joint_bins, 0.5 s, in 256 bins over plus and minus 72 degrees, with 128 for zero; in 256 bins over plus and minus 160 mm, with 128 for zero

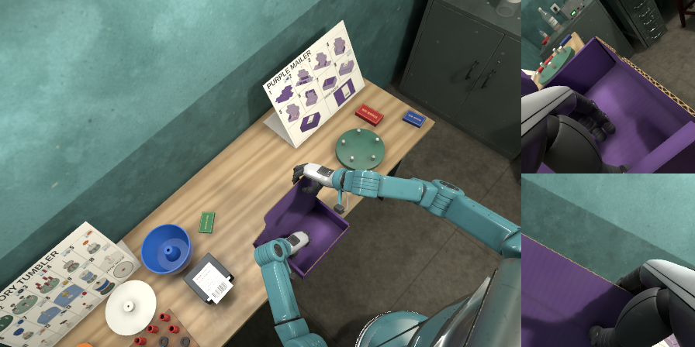R joints 67 15 -42 93 22 -72 50, 664 -49 1035, 34 32 -88, 93 1 37, 17, tips 16 33 123, 21 63 124, 4 66 125. L joints 66 13 -49 56 78 -76 -62, 575 61 817, -1 0 -100, -3 100 0, 43, tips 16 -18 124, 21 -76 125, 4 -76 125. Torso joints 262. Base. Camera 327 288 2067, 39 -24 -89, -69 -71 -11

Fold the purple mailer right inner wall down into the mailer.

104 129 128 130 79 176 139 0 130 145 122 127 118 125 128 122 126 128 128 128 127 128 128 128 117 128 128 128 128 128 128 128 128 128 128 128 128 128
